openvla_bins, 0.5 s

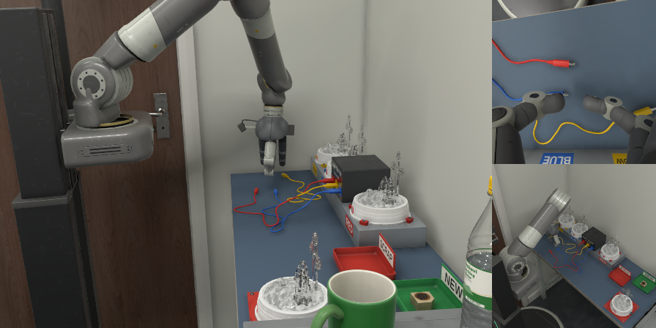R 72 29 1494, -4 98 20, 12 -19 97, 23, tips 0 -24 158, 30 125 157, 0 22 160, -30 125 157. Camera 1303, -4 -96 -28

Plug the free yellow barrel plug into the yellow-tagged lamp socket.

127 128 133 137 65 103 38 128 128 128 128 128 128 128 128 128 128 128 128
